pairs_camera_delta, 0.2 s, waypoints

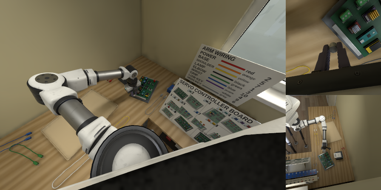R -71 -8 750, 0 58 82, 81 -48 34, 17. Base. Head -15 55. Camera 688, 0 -57 -82

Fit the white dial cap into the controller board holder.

position x=+53 y=-38 z=+26 rotation rx=+0.3 ry=+0.0 rz=+0.0 grip=-17
